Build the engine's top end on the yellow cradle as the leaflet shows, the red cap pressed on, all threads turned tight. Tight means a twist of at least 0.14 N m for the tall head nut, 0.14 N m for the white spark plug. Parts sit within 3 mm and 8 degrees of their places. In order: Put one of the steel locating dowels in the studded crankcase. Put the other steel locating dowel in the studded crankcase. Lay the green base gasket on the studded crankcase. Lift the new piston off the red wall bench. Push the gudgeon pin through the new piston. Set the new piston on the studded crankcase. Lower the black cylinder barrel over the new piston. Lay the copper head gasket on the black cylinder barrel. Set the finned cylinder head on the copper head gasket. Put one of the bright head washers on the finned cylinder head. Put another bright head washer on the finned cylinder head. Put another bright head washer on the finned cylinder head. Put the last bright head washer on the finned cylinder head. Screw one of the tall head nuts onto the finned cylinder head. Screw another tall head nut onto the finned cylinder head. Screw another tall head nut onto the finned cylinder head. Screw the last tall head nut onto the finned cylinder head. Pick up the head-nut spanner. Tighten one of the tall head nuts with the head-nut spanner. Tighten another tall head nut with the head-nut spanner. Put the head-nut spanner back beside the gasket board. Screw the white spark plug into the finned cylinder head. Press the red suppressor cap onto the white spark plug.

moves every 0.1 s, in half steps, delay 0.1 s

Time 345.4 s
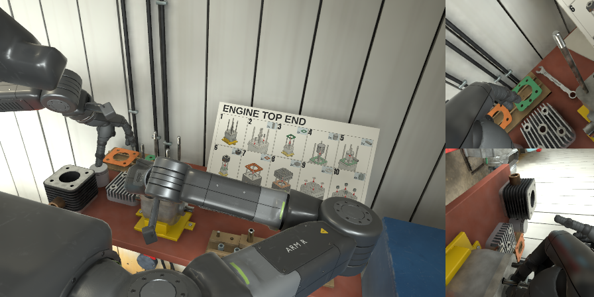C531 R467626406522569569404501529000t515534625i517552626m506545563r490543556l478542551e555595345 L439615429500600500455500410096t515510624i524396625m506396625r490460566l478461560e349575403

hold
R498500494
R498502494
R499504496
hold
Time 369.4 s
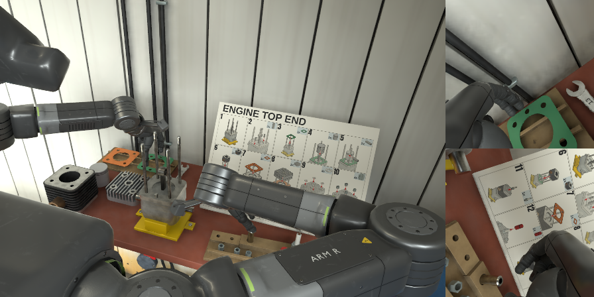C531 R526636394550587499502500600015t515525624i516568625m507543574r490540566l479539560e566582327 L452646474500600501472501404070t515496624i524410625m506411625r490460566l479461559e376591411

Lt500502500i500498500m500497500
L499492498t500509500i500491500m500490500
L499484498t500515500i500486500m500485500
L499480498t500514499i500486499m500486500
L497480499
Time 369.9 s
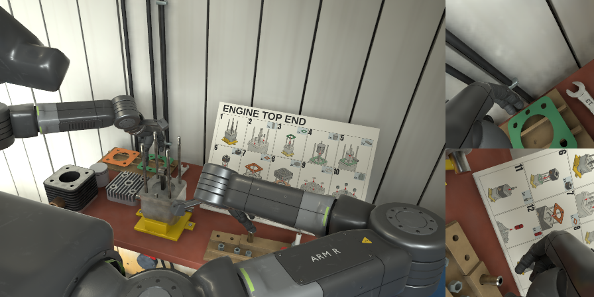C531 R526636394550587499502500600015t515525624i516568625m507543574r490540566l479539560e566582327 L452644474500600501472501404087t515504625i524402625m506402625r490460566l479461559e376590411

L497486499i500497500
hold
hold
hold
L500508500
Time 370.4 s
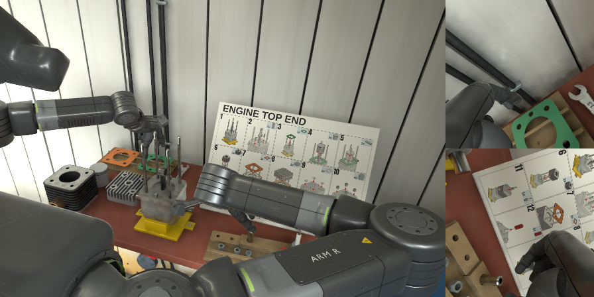C531 R526636394550587499502500600015t515525624i516568625m507543574r490540566l479539560e566582327 L452642474500600501472501404096t515510624i524396625m506396625r490460566l479461559e376589411

L501520502500502500500
L499536504
L500544506
L499536504
L498520501
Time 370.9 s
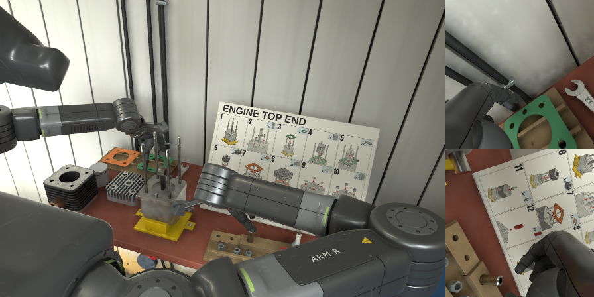C531 R526636394550587499502500600015t515525624i516568625m507543574r490540566l479539560e566582327 L453650476500600501471501404096t515510624i524397625m506396625r490460566l479461559e378594410

L497508499
hold
hold
Lt500494501i500502500m500503500
Lt500492501i500504500m500505500
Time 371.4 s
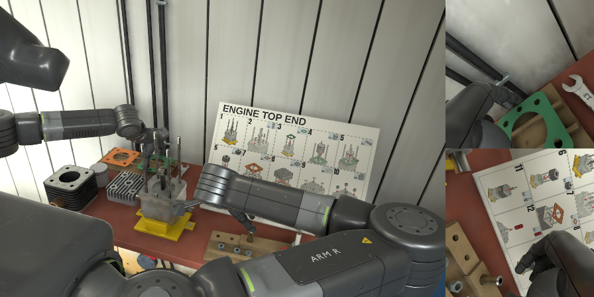C531 R526636394550587499502500600015t515525624i516568625m507543574r490540566l479539560e566582327 L453652476500600501471501404096t515508624i524397625m506397625r490460566l479461559e378595410

Li500504500m500505500
Lt500499500i500501500m500501500
Lt500495501i500502501m500502500r500500498l500500499
Lr500500497l500500498
Lt500493501i500504501m500503500l501500497
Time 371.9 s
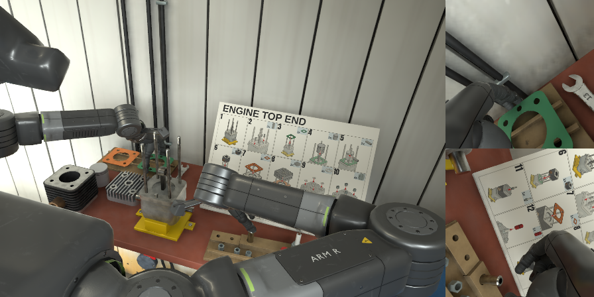C531 R526636394550587499502500600015t515525624i516568625m507543574r490540566l479539560e566582327 L453652476500600501471501404091t515505624i524399625m506399625r490460565l478461559e378595410

Lr500500497
Ll500499498
Lr500499498
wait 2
L499496498
L499494498
L499492498
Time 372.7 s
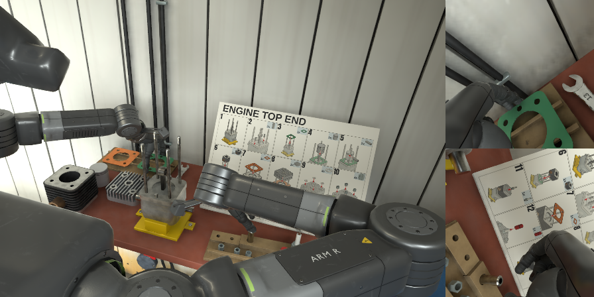C531 R526636394550587499502500600015t515525624i516568625m507543574r490540566l479539560e566582327 L453652476500600501471501404091t515505624i524400625m506399625r491459561l478460555e378595410

L499490498
L497484499
L497476499
L497472499
L499474498e503482503
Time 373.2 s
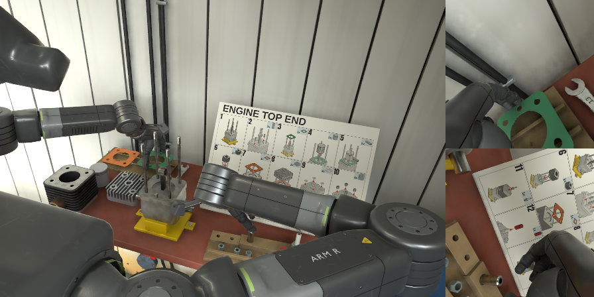C531 R526636394550587499502500600015t515525624i516568625m507543574r490540566l479539560e566582327 L453648476500600501471501404091t515505624i524400625m506399625r491459561l478460555e377593410

L499482498
hold
hold
hold
L500490494
L502476487
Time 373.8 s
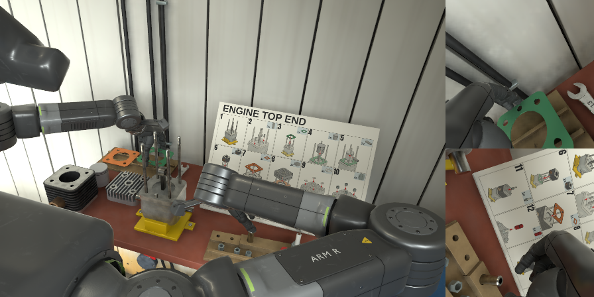C531 R526636394550587499502500600015t515525624i516568625m507543574r490540566l479539560e566582327 L453646476500600501471501404091t515505624i524400625m506399625r491459561l478460555e377591411

L507456477
L513438466
L519420457
L519410451
L520404448t501494501i499503500r499499499e504450499
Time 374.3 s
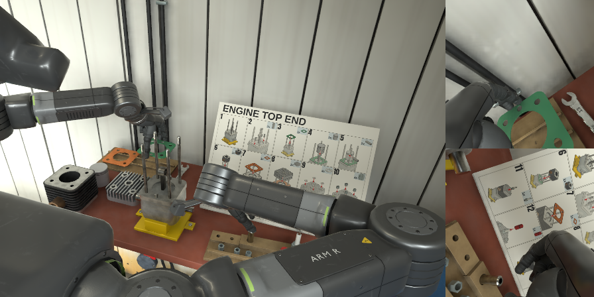C531 R526636394550587499502500600015t515525624i516568625m507543574r490540566l479539560e566582327 L457629466500600501471502404091t515505624i524400625m506399625r491459561l478460555e376583411

L520406447e510446499
L521404446e514448497
L520406447e516454497
L520406448e517454494
L520408448e523450492
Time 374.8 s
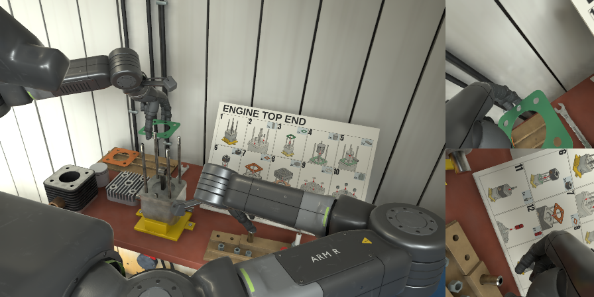C531 R526636394550587499502500600015t515525624i516568625m507543574r490540566l479539560e566582327 L462605453500600501471501404091t515505624i523400625m506399625r490458561l478460555e378570410

L520410442e522450490
L516422437e518456490
L514442430497498499500
L514460419
L511486409
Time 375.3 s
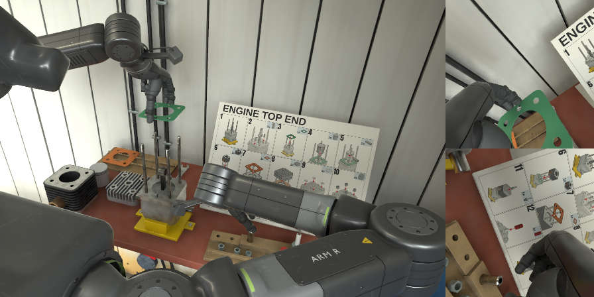C531 R526636394550587499502500600015t515525624i516568625m507543574r490540566l479539560e566582327 L467587436501600501472501404091t515505624i523399625m506399625r490458561l478460555e383559408

L508502402499500498500
L506514407e508492497
L505520422497500499500
L503520453t499494501i500503501
L500518481
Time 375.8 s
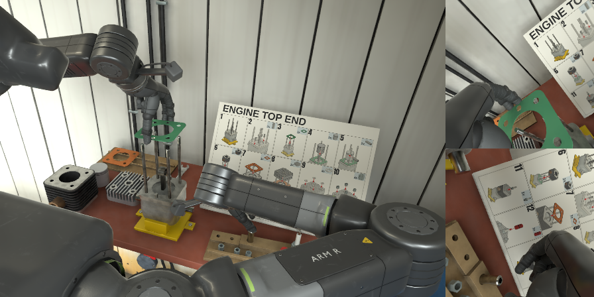C531 R526636394550587499502500600015t515525624i516568625m507543574r490540566l479539560e566581327 L469590415502600500472501404091t515505624i523400625m506399625r490458561l478460555e385558407

L497510497
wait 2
L497498499
hold
L500504500501500504500
L500510500503500508500
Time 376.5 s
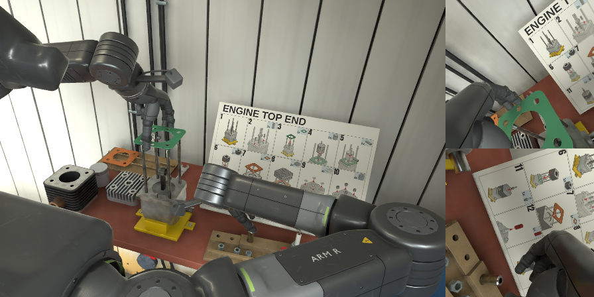C531 R526636394550587499502500600015t515525624i516568625m507543574r490540566l479539560e566582327 L469592415502600500472500404091t514505624i523399625m506399625r490458561l478460555e385559407

L499514498
L497516499
L496518499
L496514499
L497508499
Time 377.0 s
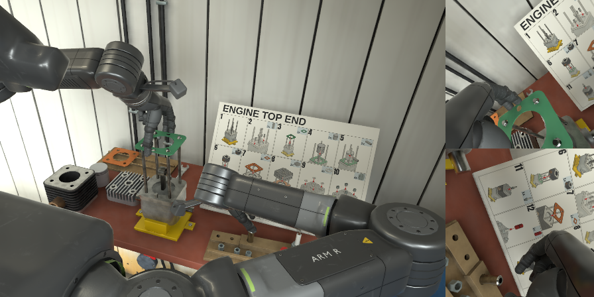C531 R526636394550587499502500600015t515525624i516568625m507543574r490540566l479539560e566582327 L470597415498600501472500404091t514505624i524399625m506399625r490458561l478460555e386561408

hold
hold
hold
L496500499496500489500
L492504501491500475500
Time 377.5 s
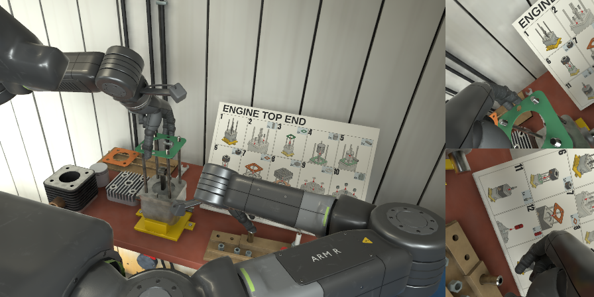C531 R526636394550587499502500600015t515525624i516568625m507543574r490540566l479539560e566582327 L470598415499600500472500404091t514505624i524399625m506399625r490458561l478460555e386561408

L490506501491500467500
L490506501490500465500
L491506499489500463500e437540503
L491508499489500463500
L490510501490500465500
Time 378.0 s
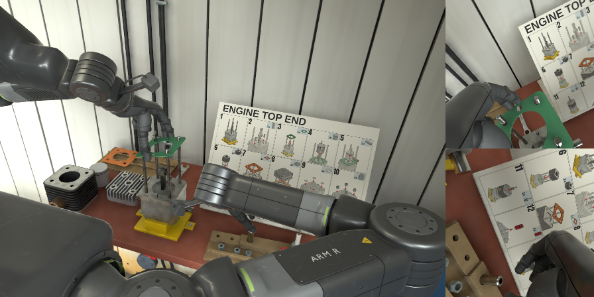C531 R526636394550587499502500600015t515525624i516568625m507543574r490540566l479539560e566582327 L469600415532594491472500404091t514505624i524399625m506399625r490458561l478460555e370572409

L492510501490500465500
L492512501490500465500
L492514501489500463500
L492514501489500463500
L492514501489500463500
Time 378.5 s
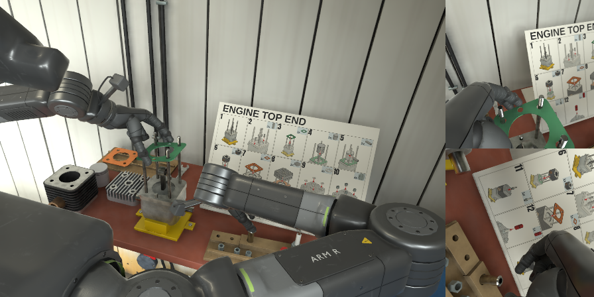C531 R526636394550587499502500600015t515525624i516568625m507543574r490540566l479539560e566582327 L469603415557581483472500404089t515504624i523402626m506399625r490458561l478460555e359584408

L494516500490500465500
L494518500491500467500
L496528499493500473500e465544478
L496540499495500479500
L497558499496500489500
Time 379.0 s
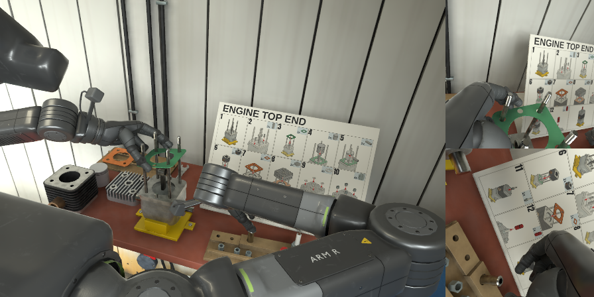C531 R525636394550587499502500600015t515525624i516568625m507543574r490540566l479539560e566582327 L468609415578559478472500404089t515504624i523402626m506399625r490458561l478460555e347600401

L499570498
L499570498
L499558498
L499540498
L499524498
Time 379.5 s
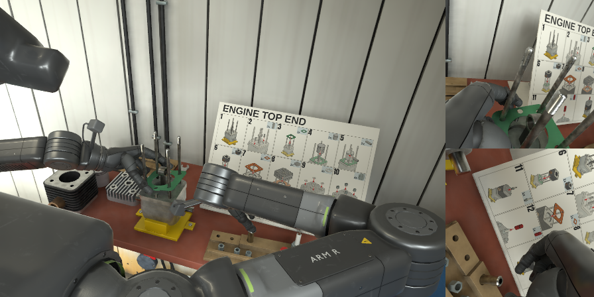C531 R525636394550587499502500600015t515525624i516568625m507543574r490540566l479539560e566582327 L468624415579557477472500404089t515504624i523402626m506398625r490458561l478460555e345609398

L499510498t500496501m500505501
hold
hold
hold
Lt500497500m500503500
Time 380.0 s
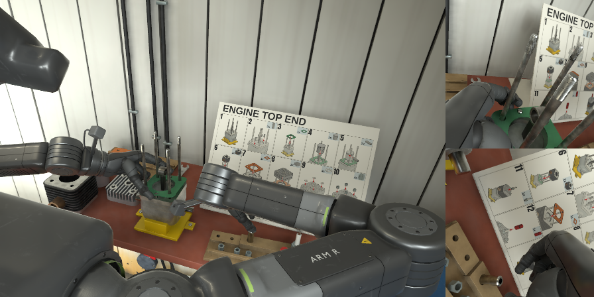C531 R525636394550587499502500600015t515525624i516568625m507543574r490540566l479539560e566582327 L468627415579558477472500404089t515505624i523402626m506399625r490458561l478460555e345611397

Lt500499500m500501500
Lt500501500i500499500m500499500
Lt500501500i500498500m500499500
Lt500502500i500497500m500498500
Lt500502500i500497500m500497500
Lt500506499i500495499m500496500r500500501l500500501
Li500496499r500500502l500501502
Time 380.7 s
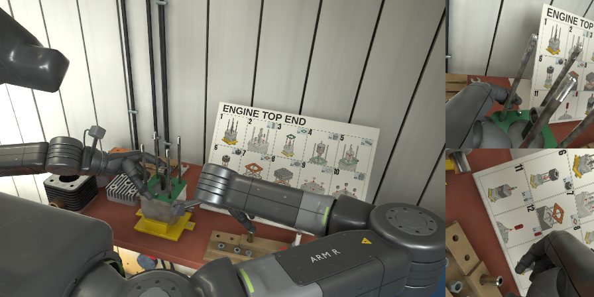C531 R525636394550587499502500600015t515525624i516568625m507543574r490540566l479539560e566582327 L468627415579558477472500404096t514508624i524398625m506396625r490458561l478460555e345611397

Lt501503499i500497499l501501503
Lr500500502
Lr500500502
Lt500501500r500500502l500500502
hold
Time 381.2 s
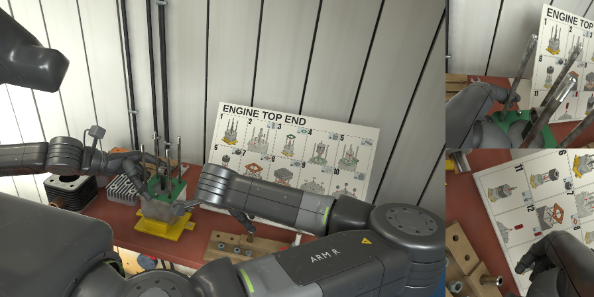C531 R525636394550587499502500600015t515525624i516568625m507543574r490540566l479539560e566582327 L468627415579558477472500404096t515512623i524394624m506394625r490459564l479461558e345611397

Lr500501501l500500501
Lr500501501
hold
L497498499
L492494501
L486488503
L473478507e475470496
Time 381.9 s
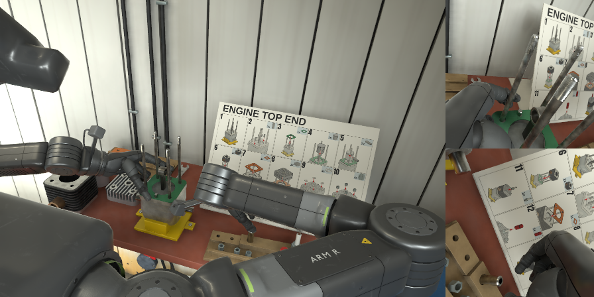C531 R526636394550587499502500600015t515525624i516568625m507543574r490540566l479539560e566582327 L467626416579558477472500404096t515512623i524394624m506394625r490460566l478461560e344610396

L461470509501500504500e466458493
L451462513504500511500
L451460513507502519500
L454460514507500525500
L457464511507500527500
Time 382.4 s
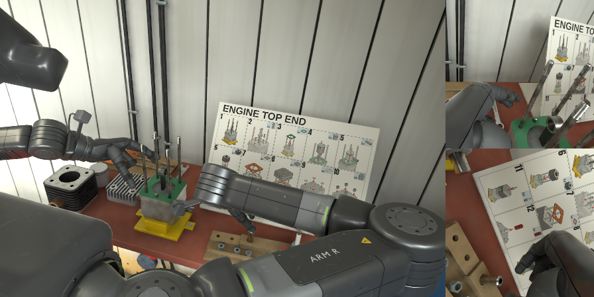C531 R525636394550586499502500600015t515525624i516568625m507543574r490540566l479539560e566582327 L457619418574564479472500404096t515512623i524394624m506394625r490460566l478461560e337600395

L470474506507500521500
L482484502505500513500
L492490501
hold
hold
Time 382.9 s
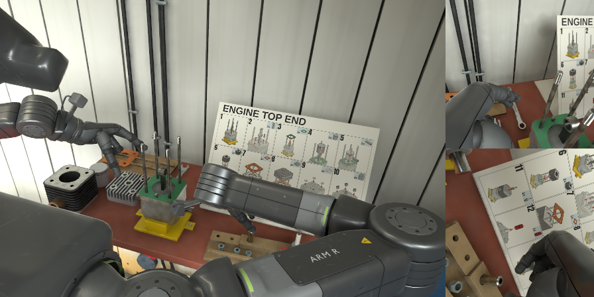C531 R525636394550587499502500600015t515525624i516568625m507543574r490540566l479539560e566582327 L450614421563575482472500404096t515512623i524394624m506394625r490460566l478461560e335592395

hold
hold
hold
L501498497
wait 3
Lm500501500
Li497500500m499515500
Li494500500m499547485
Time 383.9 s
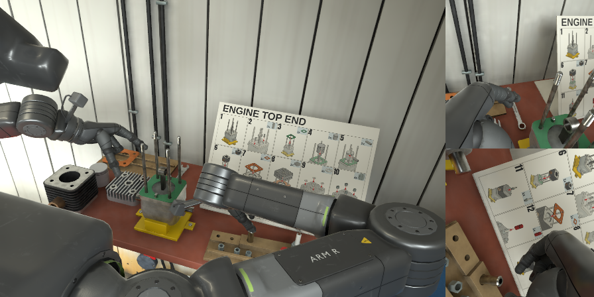C531 R525636394550586499502500600015t515525624i516568625m507543574r490540566l479539560e566582327 L450614421563575482472500404096t515512623i523394624m506394625r490460566l478461560e335592395

Li493500500m499555465
Li495500500m501542453
Lm500518465
Lm501505484
Li499500500m501501495
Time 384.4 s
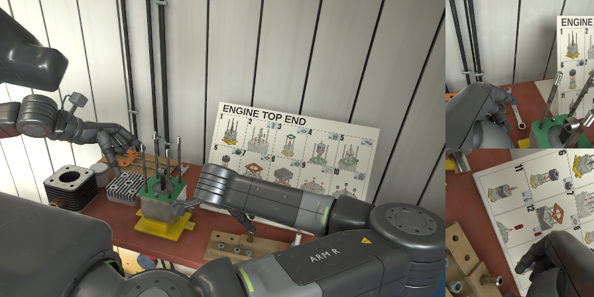C531 R525636394550587499502500600015t515525624i516568625m507543574r490540566l479539560e566582327 L450614421563575482472500404072t515512623i516394624m506456576r490460566l478461560e335592395

hold
hold
L495500504503506501500t500495502i500511502m500500499
L491504510506512504500t500489502i500511502
L481510517507520508500t500489501i500511501
L474514524510526509500t500488500i500509500
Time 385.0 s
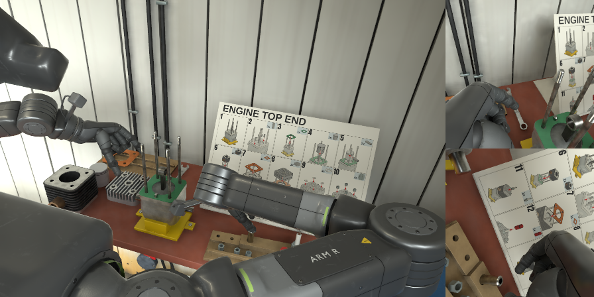C531 R525636394550587499502500600015t515525624i516568625m507543574r490540566l479539560e566582327 L449615422560577480466502406059t515505625i515405626m506456574r490460566l478461560e335592395

L471516527512530511500t500491500i500503500
L471516527514532510500t500496500i500503500
L472516529515532512500t500499500
L472516529515532512500t500497500i500504500m500500498r500500498l501500498
L471516527514534510500t500501500i500499500m499500500r500500501l501500500e503498501
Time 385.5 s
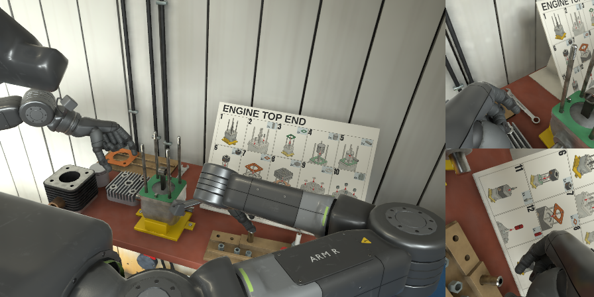C531 R525636394550586499502500600015t515525624i516568625m507543574r490540566l479539560e566582327 L441620429546585474442507419046t515495625i515411626m506456574r490460566l478461560e332591393

L471516527514534510500t500496500i500503500m500500499r500500499l500500499
L471514527515532512500t500499500i500500499m500500501r500500501l500500501
L472516524515532512500t500497500i500503500m501500500l500500499
L473516526515532512500t500501500i500499500m500500501r500500501l500500501
L473518526514532510500
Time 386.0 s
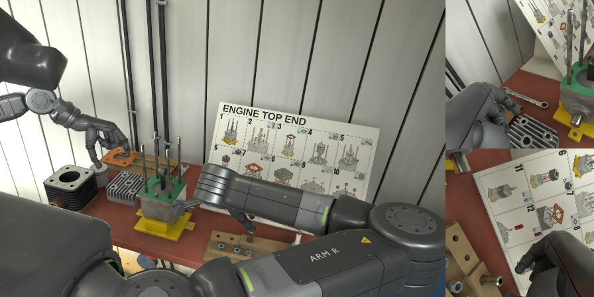C531 R525636394550586499502500600015t515525624i516568625m507543574r490540566l479539560e566582327 L433625437530592474420509440042t515492625i515414625m507456574r490460565l479461559e333592394

L471518525514532510500
L471516525516532509500
L472516524516532509500
L472518524515532507500
L472516524515532507500
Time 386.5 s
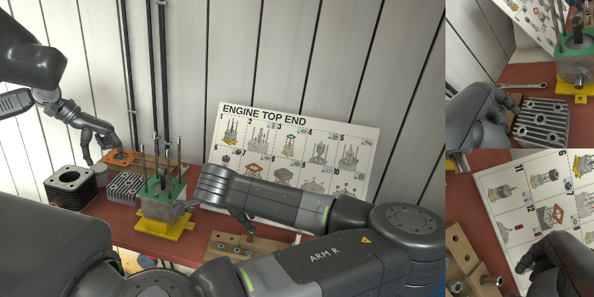C531 R525636394550586499502500600015t515525624i516568625m507543574r490540566l479539560e566582327 L425631445514597480405507470044t515494625i515413626m506456574r490460566l478461560e338595397

L471516525517532505500
L471516525518532502500
L472516523516530503500e511500507
L479510518513522502500
L485506512509516501500
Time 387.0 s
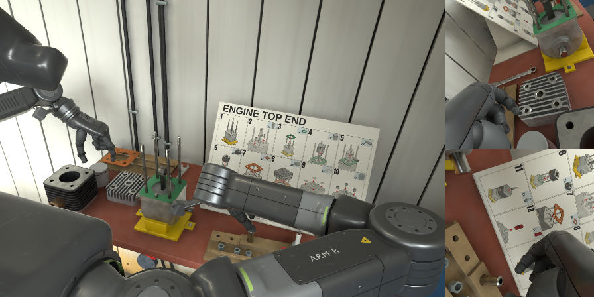C531 R525636394550586499502500600015t515525624i516568625m507543574r490540566l479539560e566582327 L417635452507599491400507497044t515494625i515413626m506456574r490460566l478461560e341595399

L492502503504508501500
hold
L499498498
hold
L499500498
L501508497
L501518497500498500500
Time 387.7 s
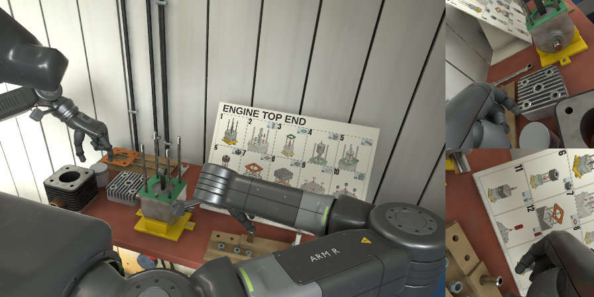C531 R525636394550586499502500600015t515525624i516568625m507543574r490540566l479539560e566582327 L416636453507600493400507501044t515494625i515413626m506456574r490460566l478461560e342596399

L501530497
L499534498500496500500
L499528498
L499516498
L499508498
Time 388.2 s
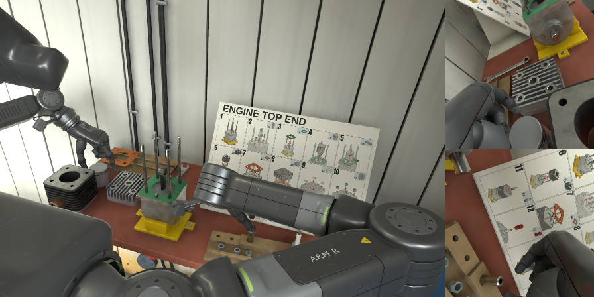C531 R525636394550586499502500600015t515525624i516568625m507543574r490540566l479539560e566582327 L416644452507600493400507498044t515494625i515413626m506456574r490460566l478461560e341599398

hold
hold
Lt500499500i500502500
Lt500497500i500504500
Li500504500
Lt500497500i500505500
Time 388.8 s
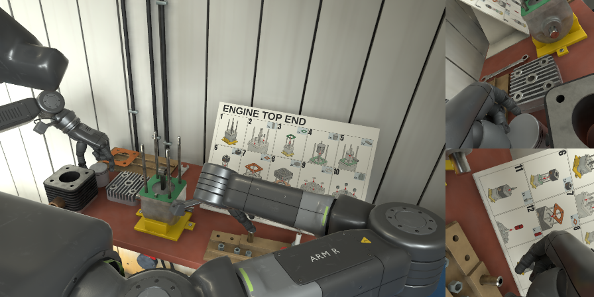C531 R525636394550586499502500600015t515525624i516568625m507543574r490540566l479539560e566582327 L416645452507600493400507498040t515491625i515416626m506456574r490460566l478461560e341599398

Lt500497500i500505500
Lt500497500i500505500
Lt500497500i500505500
Lt500497500i500505500
Lt500496500i500499500
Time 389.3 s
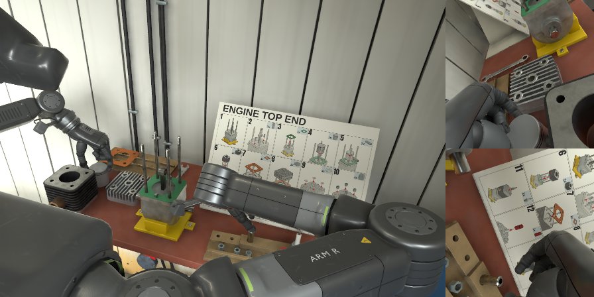C531 R525636394550586499502500600015t515525624i516568625m507543574r490540566l479539560e566582327 L416645452507600493400507498033t515487625i515423626m506456574r490460566l478461560e341599398

Lt500496500i500498500
Li500505499l501500499
Lt501492499i501512499m500500497r500500497l501500498
Lt501488498i502516497l501500497
Li501513498m500500497r500500497
Lt501485498i501514498m500500497r500500497l501500497
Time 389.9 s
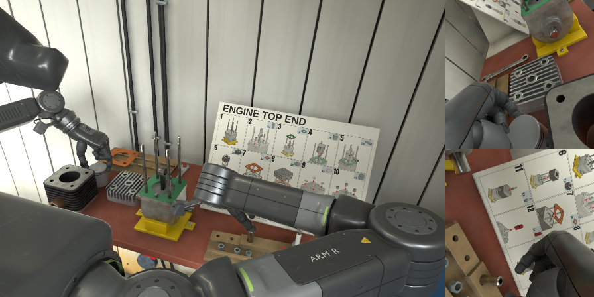C531 R525636394550586499502500600015t515525624i516568625m507543574r490540566l479539560e566582327 L416645452507600493400507498030t515486624i516425625m506456572r490460563l479461557e341599398

L501494497i501513498m500500497r500500497
L501488497m500500497r500500497l501499498
L499478498m500500497r500500497l500500498
L499470498
L499464498m500500497r500499497l500500498
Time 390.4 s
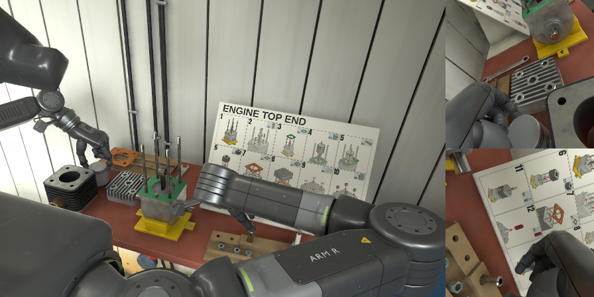C531 R525636394550586499502500600015t515525624i516568625m507543574r490540566l479539560e566582327 L416642453507600493400507498030t515486624i515425625m506456567r490460559l479461554e341598398

L499466498
L499476498m500500497l500499499
hold
Lm500499498r500499499l500499499
hold
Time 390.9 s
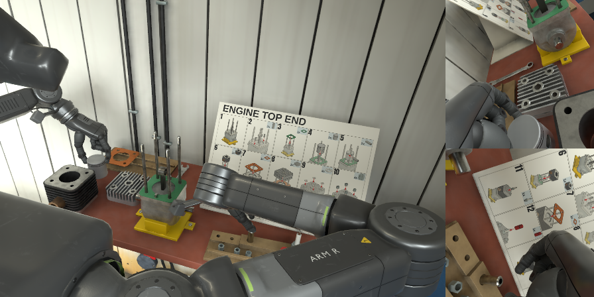C531 R525636394550586499502500600015t515525624i516568625m507543574r490540566l479539560e566582327 L416637452507600493400507498030t515486624i515425625m506456563r490459557l479460552e341597398

L501496497
L506488494500496500500r499499499l500499499
L511478490502492499500
L522460484502484499500e488480496
L532442476500474500500e486470496
L540428469500468500500e485466495
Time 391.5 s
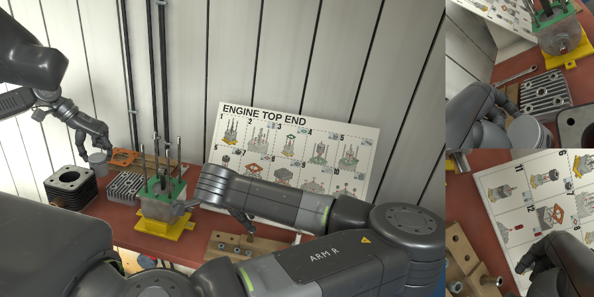C531 R525636394550586499502500600015t515525624i516568625m507543574r490540566l479539560e566582327 L419633451508600494401507492031t515486624i515425625m506455562r490458556l478458551e340595398

L545420465499464498500e490464497
L549416464499462498500
L551414463500460500500
L551416463500460500500
L551414463499460498500
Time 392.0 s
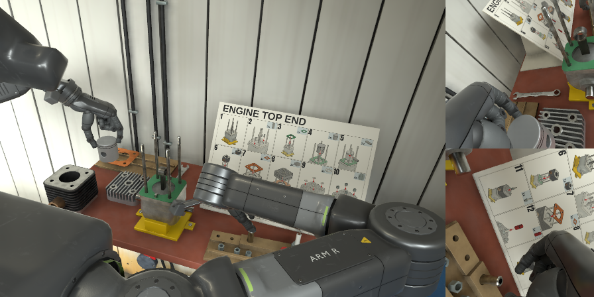C531 R525636394550586499502500600015t515525624i516568625m507543574r490540566l479539560e566582327 L432611442509600497410507458031t515486624i515425625m506455562r490458556l478458551e339583398

L549416464497462499500
L549414464498460501500
L549416464500460500500e548436517
L549416464500462500500e556432514
L548416462499462498500e565428511
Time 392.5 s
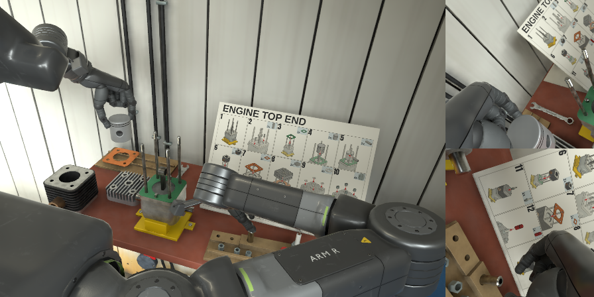C531 R525636394550586499502500600015t515525624i516568625m507543574r490540566l479539560e566582327 L443592434510599500428507431031t515486624i515425625m506455562r490458556l478458551e348572402

L548422462499460498500
L549436464500460500500
L549452464500462500500
L549474464500462500500
L547494465500462500500
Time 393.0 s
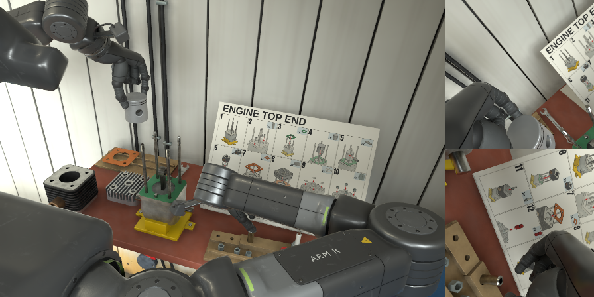C531 R526636394550586499502500600015t515525624i516568625m507543574r490540566l479539560e566582327 L457574425510599503456507411031t515486624i515425625m506455562r490458556l478458551e366554404

L547514465499462498500
L543530466499462498500
L536544470500468500500e561492498
L526550478500476500500e548498498
L514560487500486500500
